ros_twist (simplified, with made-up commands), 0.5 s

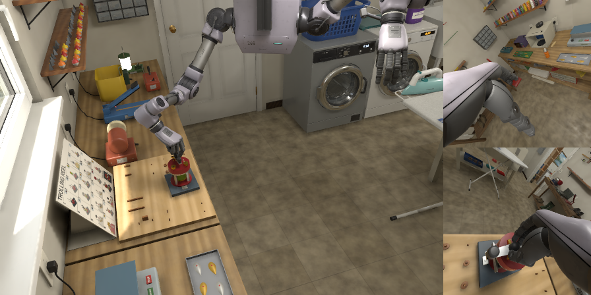R 510 -334 180, 0 0 -100, 9 100 0, 19, tips 15 28 124, 22 62 125, 5 62 126, -11 41 66, -27 38 59. L 592 425 635, 0 0 -100, -100 0 0, 96, tips 15 12 123, 26 -105 124, 5 -106 125, -16 -106 122, -40 -102 103. Base. Camera 1687 240 1127, -77 -24 -59, -24 97 -7

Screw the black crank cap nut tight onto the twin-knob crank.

right_twist: {linear: {x: 0.001, y: -0.001, z: -0.002}, angular: {x: 0.00, y: 0.00, z: -0.91}}
right_gripper: {position: 0.001}
right_thumb: {thumb_x: 0.002, thumb_y: 0.032, thumb_z: -0.008}
right_index: {index_x: -0.001, index_y: -0.014, index_z: -0.005}
right_middle: {middle_x: 0.000, middle_y: -0.013, middle_z: -0.007}
right_ring: {ring_x: 0.000, ring_y: 0.000, ring_z: -0.006}
right_little: {little_x: 0.001, little_y: 0.000, little_z: -0.005}
left_twist: {linear: {x: 0.000, y: 0.000, z: 0.000}, angular: {x: 0.00, y: 0.00, z: 0.00}}
left_gripper: {position: 0.096}
left_thumb: {thumb_x: 0.000, thumb_y: 0.000, thumb_z: 0.000}
left_index: {index_x: 0.000, index_y: 0.000, index_z: 0.000}
left_middle: {middle_x: 0.000, middle_y: 0.000, middle_z: 0.000}
left_ring: {ring_x: 0.000, ring_y: 0.000, ring_z: 0.000}
left_little: {little_x: 0.000, little_y: 0.000, little_z: 0.000}
cmd_vel: {linear: {x: 0.000, y: 0.000}, angular: {z: 0.000}}
